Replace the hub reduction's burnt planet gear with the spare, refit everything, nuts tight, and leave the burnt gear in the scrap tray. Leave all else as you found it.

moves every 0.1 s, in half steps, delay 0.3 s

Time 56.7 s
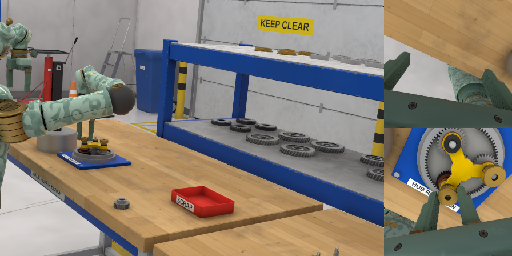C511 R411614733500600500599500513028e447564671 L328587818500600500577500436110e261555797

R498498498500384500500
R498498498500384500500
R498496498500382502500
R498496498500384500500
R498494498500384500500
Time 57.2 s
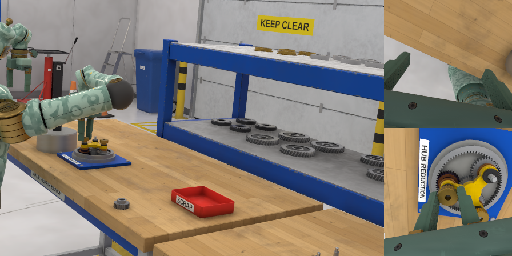C511 R411614733500600500532500595028e446560670 L328587818500600500577500436110e261555797

R496494498500382500500
R496492498500384500500
R498492498500392500500
R498496498500432500500
R498498498500478500500
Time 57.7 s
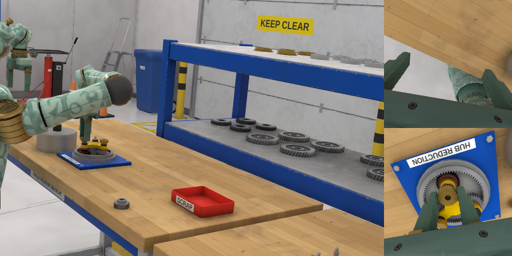C511 R411614733501600500429500570028e445557670 L328587818500600500577500436110e261555797

hold
hold
R498480498500530502500
R501464494500562502500
R510464479500586500500
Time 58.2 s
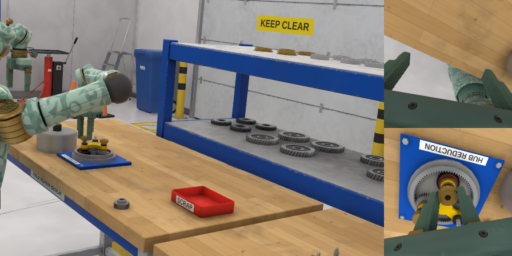C511 R411613733501600500412500548028e445556670 L328587818500600500577500436110e261555797

R520478464500600500500
R530500449500602500500
R537522438498604500500
R539536436498604500500
R537544438498604500500
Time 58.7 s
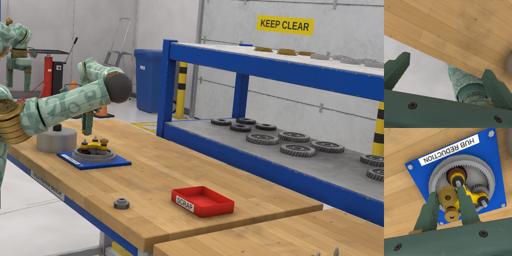C511 R415608726500600500471500596028e447557661 L328587818500600500577500436110e261555797

R535550441498604500500
R532552447498604500500
R527548457500604498500
R520544464500606498500e501532454
R513540473500604500500e499526468
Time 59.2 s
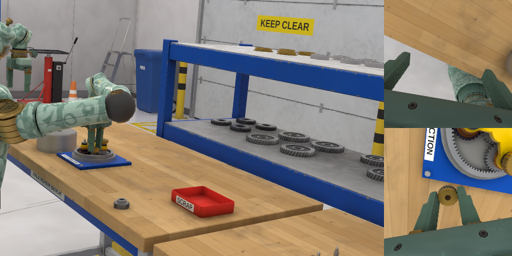C511 R426622708499600500572501569028e451569643 L328587818500600500577500436110e261555797

R510536483498600500500e500520482
R505528492498576500500e501516494
R500518498500548500500
R498510498500524498500
hold
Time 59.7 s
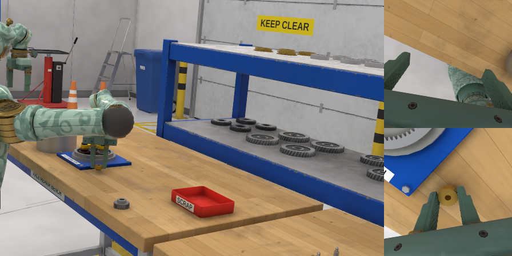C511 R429631703499600499600501495028e451576635 L328587818500600500577500436110e261554797

hold
hold
R500504500500498502512
hold
hold
hold
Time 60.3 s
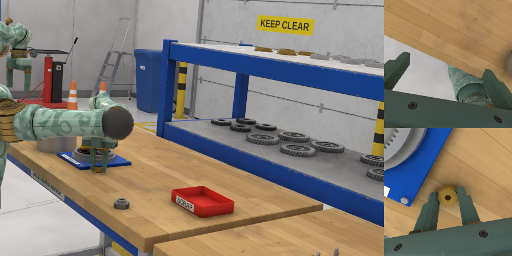C511 R429632703500600500599500485039e451577635 L327587818500600500577500436110e261554797

R498488498500516498500
R498470500500542498500
R499452506500568500500
R498440516500590500500
R497436532500602500500
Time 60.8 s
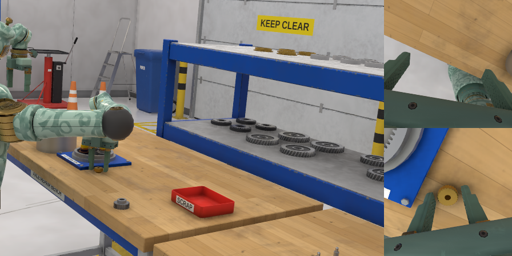C511 R429629703500600500593500464040e451576635 L328587818500600500577500436110e261554797

R497440550500602500500
R497446562500604500500e501472568
R496454570500604500500
R496466570500602500500
R496474570500604500500
